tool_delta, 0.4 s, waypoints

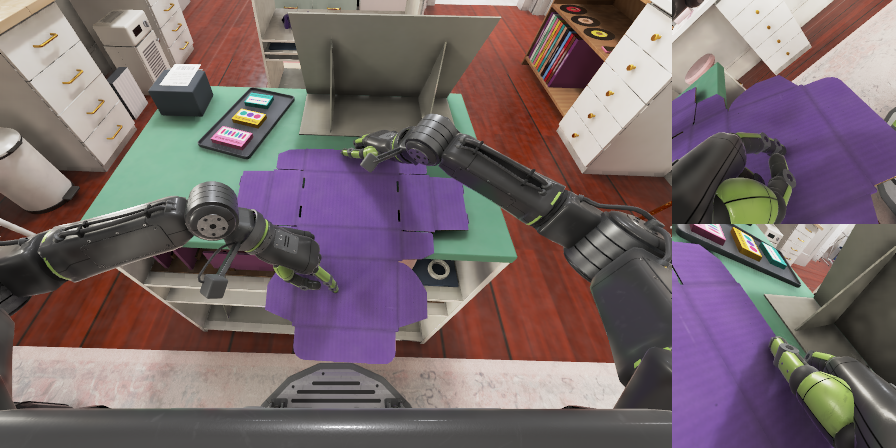R 84 488 494, -5 99 13, -45 -14 88, 0, tips 65 96 80, 23 80 105, 5 84 111, -13 79 106, -31 68 91. L -65 513 226, 1 100 -1, -100 1 3, 0, tips 33 -78 94, 29 -110 122, 6 -40 64, -9 -38 59, -21 -37 55. Base. Head 0 55. Camera 1227, 0 82 57, 100 0 0

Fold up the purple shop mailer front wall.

R510482504500500500501t501499500i500500499m500500501r500500500l500500500 L500500500500500500500t501500500i500501499m500500500r500500500l500500500 B500500500
